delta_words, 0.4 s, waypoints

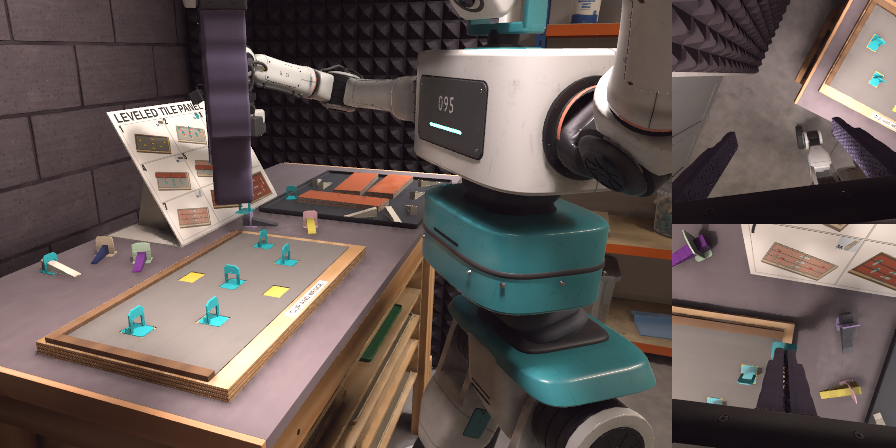R -188 275 1046, 0 100 0, 36 0 93, 3. L -85 83 410, 0 100 0, -24 0 97, 128. Base. Camera 1277, 0 31 95, 100 1 0

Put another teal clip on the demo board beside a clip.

R left 37 near 155 tipaway 0 close 3 L down 1 tipaway 0 B500500500
